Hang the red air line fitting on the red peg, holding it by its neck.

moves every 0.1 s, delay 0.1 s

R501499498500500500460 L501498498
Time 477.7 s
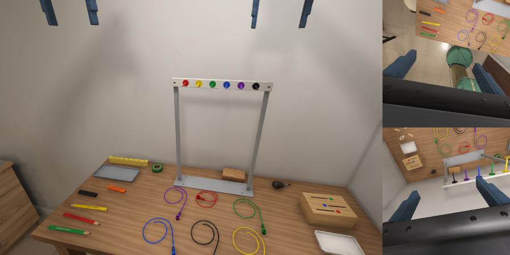C527 R558499392500600500402500520110e639500313 L426497384500600500598500481110e355468282

R497500498500502500460e495497502
R489502497500504500460e491488499
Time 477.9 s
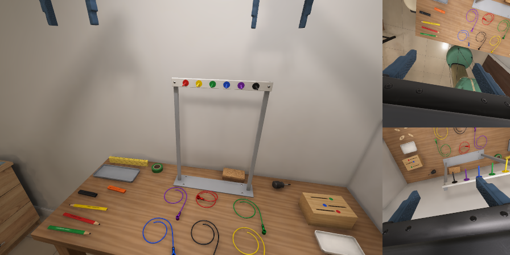C527 R557499392500600500402500521097e639499312 L426497384500600500598500481110e355468282

R477507494500507500460e488481496
R466513491500512500462e484485501
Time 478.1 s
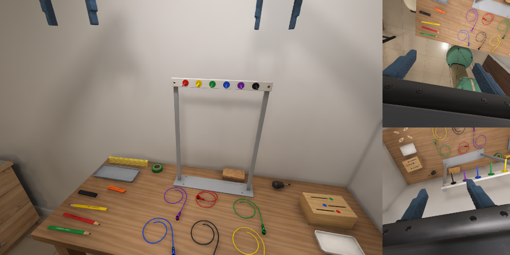C527 R553501391500600500403500525057e637495310 L426497384500600500598500481110e354468282

R460522489501515500500e485494507
R460531488501516500500e488502511
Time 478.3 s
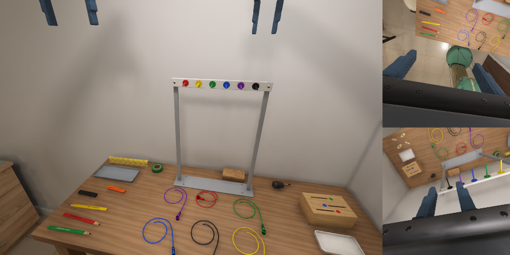C527 R544505389501600500406501535038e634492311 L426497384500600500598500481110e355468282

R466538487500517501500e492505511
R471542485500517501500e495507510
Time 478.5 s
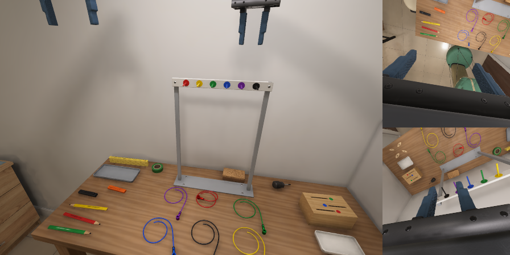C527 R537513387501600500411501546038e633492312 L427497384500600500598500481110e355468282

R476545485500517501500e497509510
R478547485500517501500e497510510
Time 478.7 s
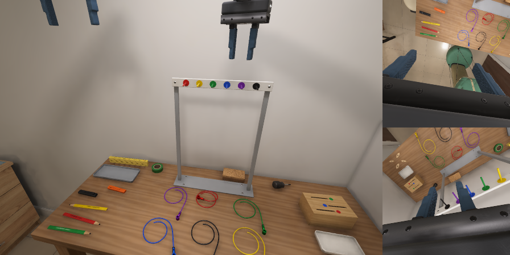C527 R531523384501600500418500557038e633493313 L427498384500600500598500481110e355468282

R480549486500517501500e496511511
R482550486500517500500e497512511
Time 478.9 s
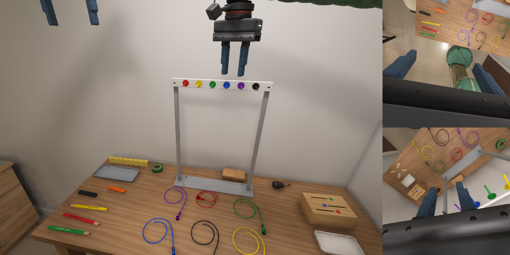C527 R527533381500600500425500567038e633495314 L426497384500600500598500481110e355468282

R484549488500517500500e497513512
R486550488500517501500e496513512
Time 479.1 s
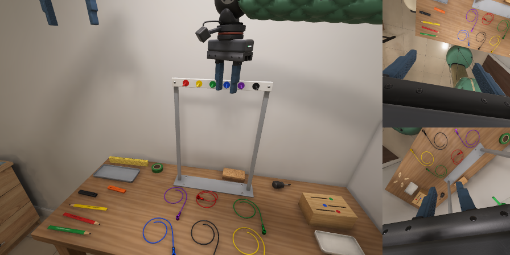C527 R523544379501600500434500575038e632497316 L426497384500600500598500481110e355468282

R488552489500517501500e496514512
R489553490500517500500e495514513
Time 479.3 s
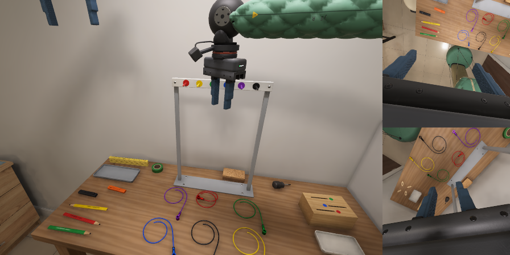C527 R521555377500600500444500583038e632499317 L427497384500600500598500481110e355468282

R490553491500516500500e493515515
R491553493501516500500e493515515
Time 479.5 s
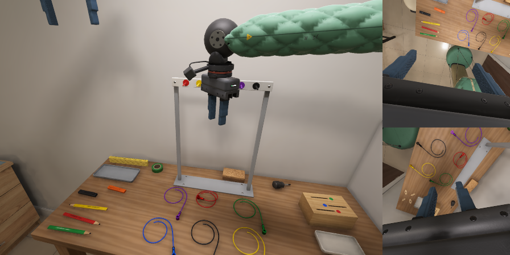C527 R518566376501600500454501589038e631501320 L427497384500600500598500481110e355468282

R492554494500517501500e492517516
R493552495500517501500
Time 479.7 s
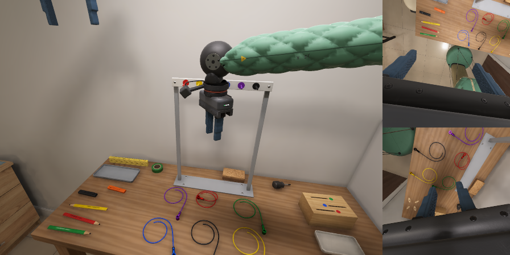C527 R516577375500600500465500594038e630503322 L427497384500600500598500481110e355468282

R494553497500517500500
R495553499501516500500
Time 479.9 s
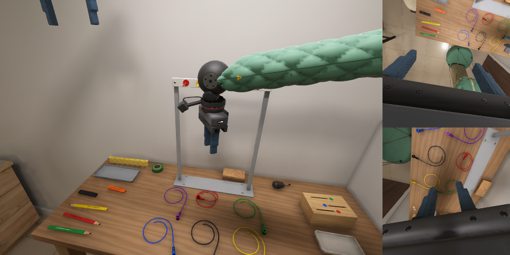C527 R515589374500600499477501597038e628507325 L427497384500600500598500481110e355468282

R496553501501516500500e488521518
R497554503500517500500e487520518
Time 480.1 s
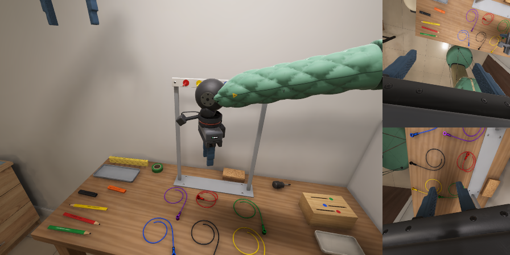C527 R514600374500600500489500599038e626511328 L427497384500600500598500481110e355468282

R497553506500517500500
R497553508500517500500
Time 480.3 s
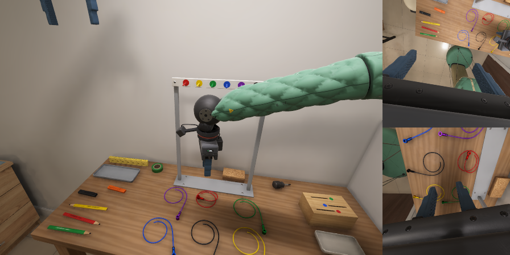C527 R513612376501600499501501600038e624515332 L427497384500600500598500481110e355468282

R499552512501517500500
R500551516501517501500e485530519
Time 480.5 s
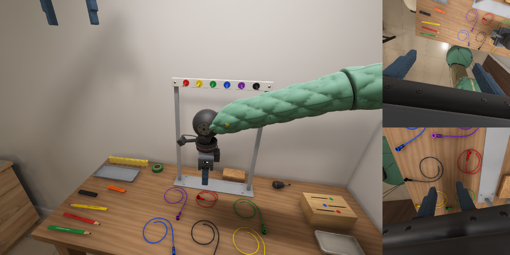C527 R513623378501600499513500599038e621520335 L427497384500600500598500481110e355468282

R501549520501517501500e485530518
R502546524501516500500e483531518
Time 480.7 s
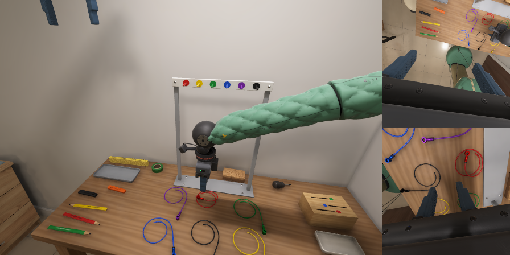C527 R513634383500600500526500597038e619525338 L427497384500600500598500481110e355468282

R502543528501515500500e484532517
R503538531500513500500e484532516
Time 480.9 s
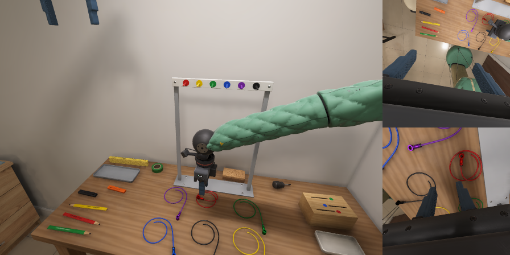C527 R513643388500600500536500593038e616531342 L427497384500600500598500481110e355468282

R503529529500509500500
R503519521501505500500
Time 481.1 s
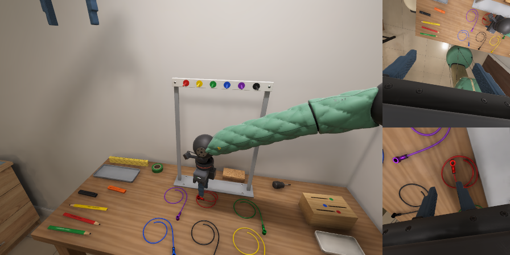C527 R513650395500600499543501590038e613536344 L427498384500600500598500481110e355468282

R502509511
R501501503501501500500
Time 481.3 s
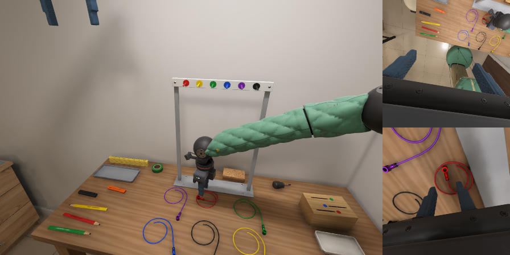C527 R514653397500600499545500589038e613539344 L427498384500600500598500481110e355468281

hold
R500498499
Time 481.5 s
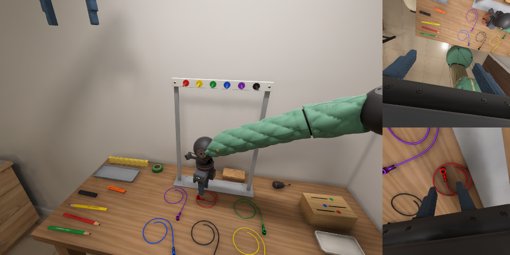C527 R514653398501600500545500589038e612539345 L427497384500600500598500481110e355468281

L501499499
hold
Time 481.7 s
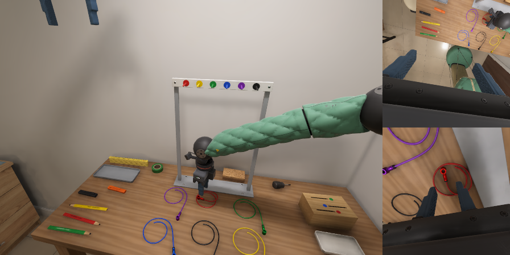C527 R514653398501600500545500589038e612539345 L427498384500600500598500481110e355468282

hold
R501498498
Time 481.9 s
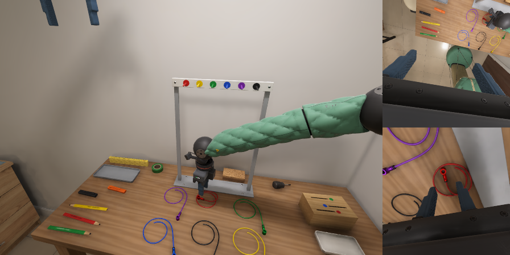C527 R514653398501600500545500589038e612539345 L427498384500600500598500481110e355468282

R502497498
hold
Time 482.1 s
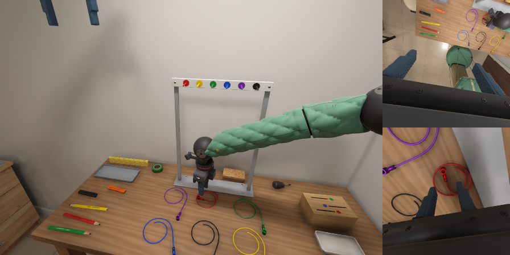C527 R514653398501600500545500589038e613538345 L427498384500600500598500481110e355468282

hold
hold
R499504499500500501482
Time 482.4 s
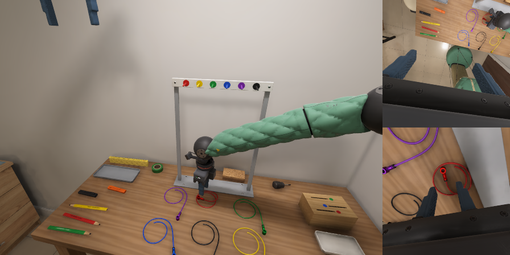C527 R514653398501600500545500589038e613538345 L427498384500600500598500481110e355468282

R499510499
R499519498
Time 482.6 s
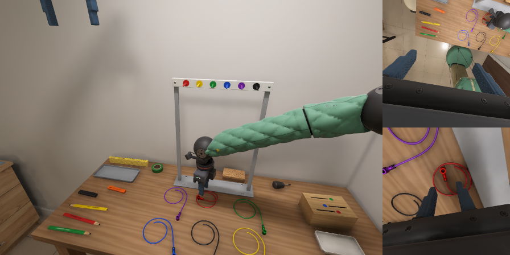C527 R514654398500600500545500589038e613540345 L427498384500600500598500481110e355468282

R499525498
R499524499
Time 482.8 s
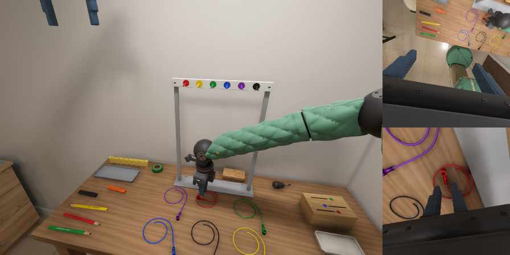C527 R513659398500600500545501589020e611543346 L427498384500600500598500481110e355468282

R500519499
R500511499
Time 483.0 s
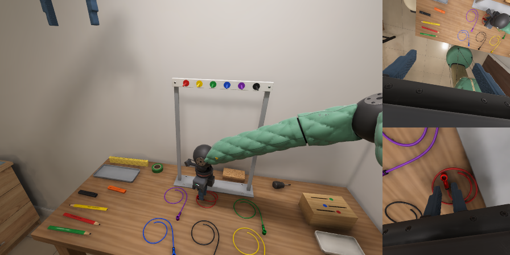C527 R513664398500600500545501589020e611546347 L427498384500600500598500481110e355468282

R501505499e494506503
hold
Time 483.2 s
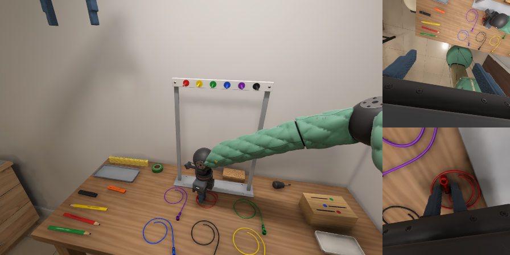C527 R513666398500600500545501589020e610547347 L427498384500600500598500481110e355468281

hold
hold
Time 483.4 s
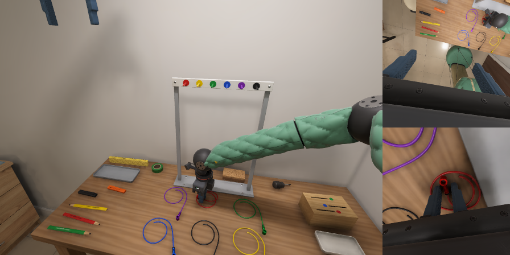C527 R513666398500600500545500589020e610546347 L427497384500600500598500481110e355468282

R501499499500499500480
hold
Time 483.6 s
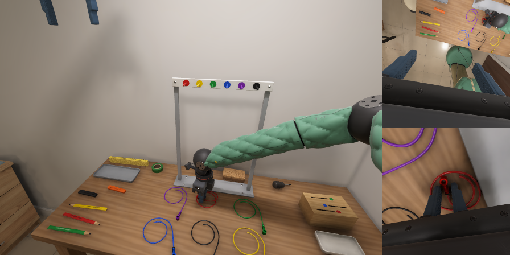C527 R513666398500600500545500589020e610546347 L427497384500600500598500481110e355468282

hold
R500498499
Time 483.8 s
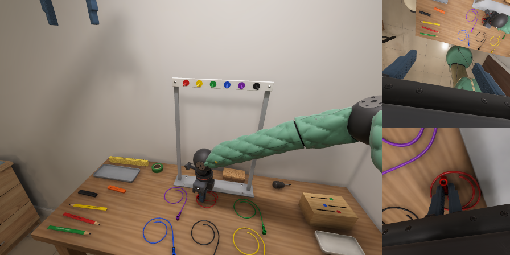C527 R513666398500600500544500590008e610546347 L427497384500600500598500481110e355468282

hold
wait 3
R501495498
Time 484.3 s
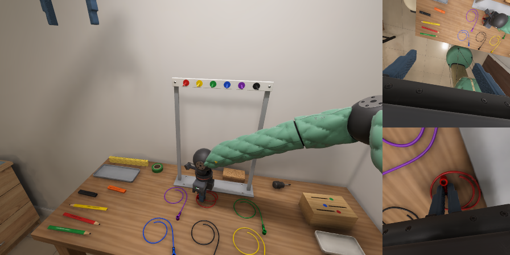C527 R513666398500600500544500590008e610546347 L427497384500600500598500481110e355468282

R501489498
R500477496501501501500
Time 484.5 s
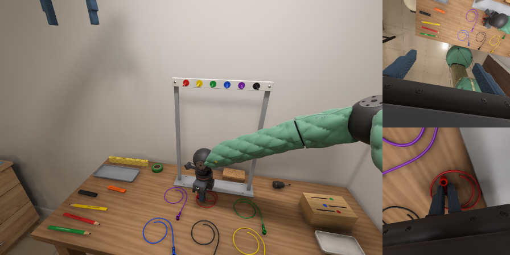C527 R513665397500600500544500590008e610545347 L427497384500600500598500481110e355468281

R498466493501503501500
R497459491502506503500
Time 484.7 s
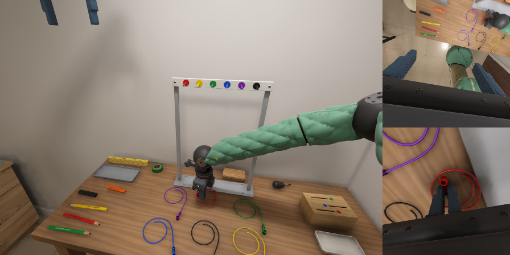C527 R513658396499600501546500589008e612541345 L427497384500600500598500481110e355468281

R496458491503509506500
R495462493505512509500e516484489
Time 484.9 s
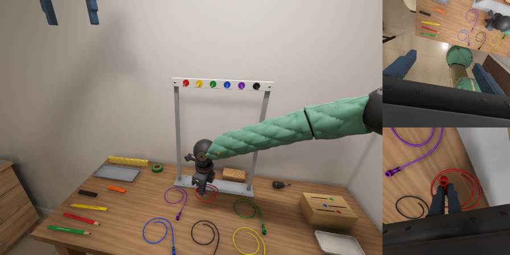C527 R512650395495600503551500586008e616537343 L427497384500600500598500481110e355468282

R494464495507513511500
R493466496508513511500
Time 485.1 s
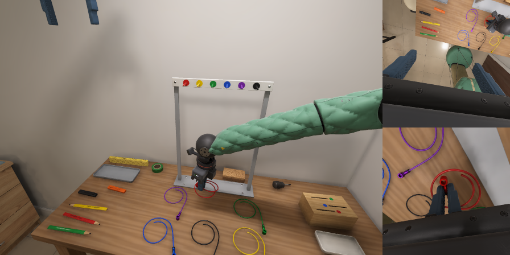C527 R510643394489599509559500581008e619532340 L427497384500600500598500481110e355468282

R493466497509512511500
R492468496510512511500
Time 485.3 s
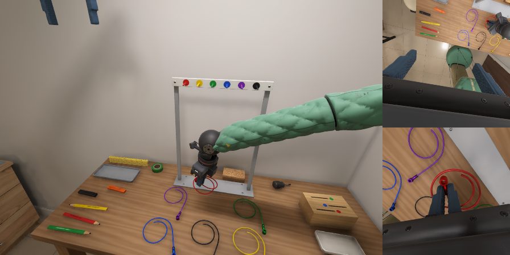C527 R509636393482597516566500575008e623529337 L427497384500600500598500481110e355468282

R492466496511512511500
R491467496511512511500e508487491
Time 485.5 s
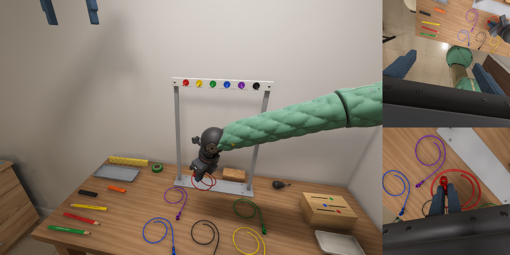C527 R507629393476594525572500569008e626526335 L427497384500600500598500481110e355468282

R491466498511512510500
R491468498512512509500
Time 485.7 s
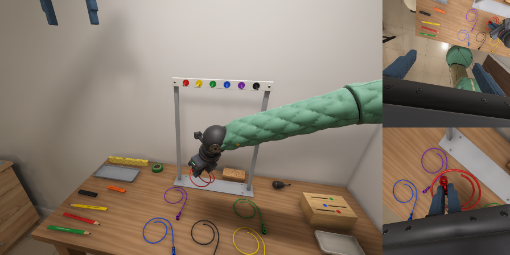C527 R505623393472590535578500562008e628522332 L427497384500600500598500481110e355468282

R492468498512512508500
R492466498513512508500
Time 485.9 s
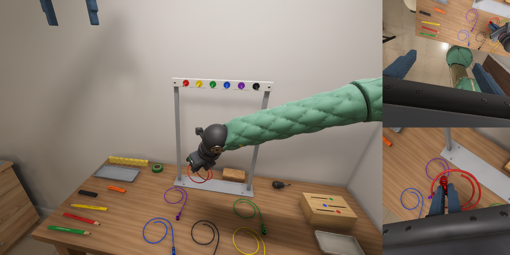C527 R503616393471585545583500555008e630521331 L427497384500600500598500481110e355468282

R492466498513512508500e502502499
R491466498514512508500e498503502
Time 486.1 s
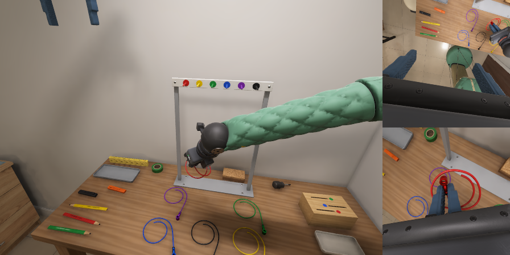C527 R501610392470579554588500548008e631520330 L427497384500600500598500481110e355468282

R492466499514513507500e496503504
R492466499514513506500e493502506
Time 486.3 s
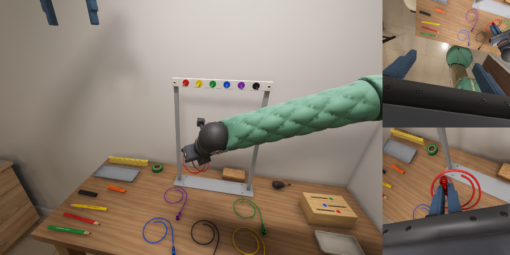C527 R499603392472571565592500540008e630520330 L427497384500600500598500481110e355468282

R492467499514512505500
R492465500515512504500
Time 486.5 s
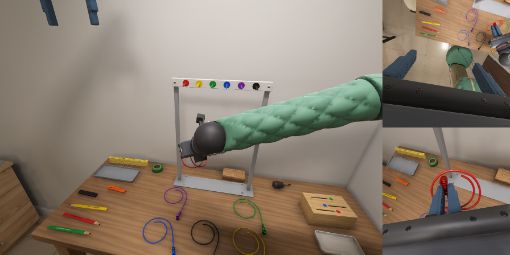C527 R498596392475564573595500532008e629520331 L427497384500600500598500481110e355468282

R493465500515512504500e481496509
R494466500514512503500
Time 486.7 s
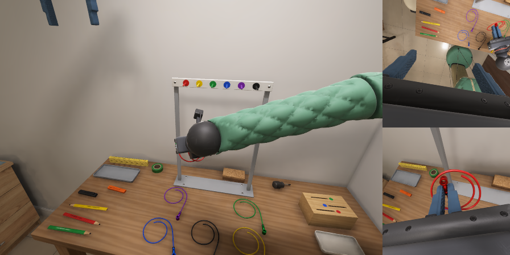C527 R496589393480555581597500523008e625519333 L427497384500600500598500481110e355468282

R493464500515513502500
R494465500515513501500e472491511
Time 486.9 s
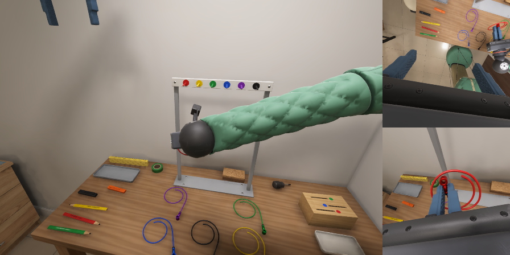C527 R494582393487546588599500515008e621517334 L427497384500600500598500481110e355468282

R494465501515513501500e470488510
R495464503516512501500e469486508
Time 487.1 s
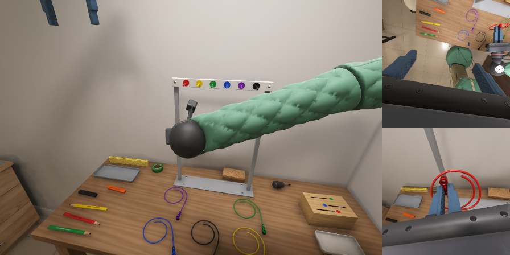C527 R493575393495536593600500505008e615514336 L427497384500600500598500481110e355468282

R496465503515512500500e469486507
R498464504515512499500e468485506
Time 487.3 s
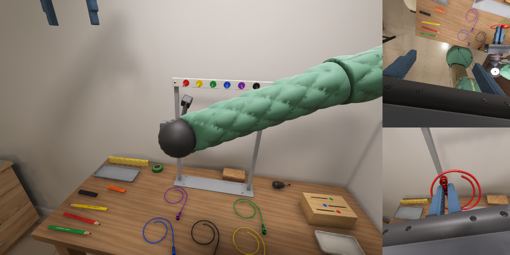C527 R492568394503526597600500497008e609510337 L427497384500600500598500481110e356468282

R498464506515512499500e463473500
R499464509515510498500e459457491
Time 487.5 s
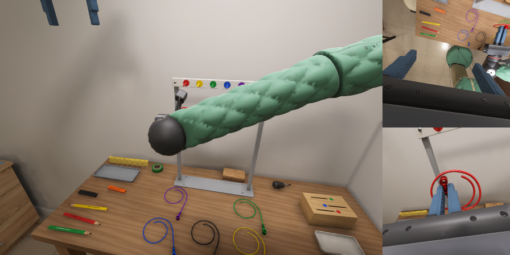C527 R492561396511516598599500489008e602505337 L427498384500600500598500481110e355468282

R499463511514508498500e457448483
R500469510510505498500e465455481
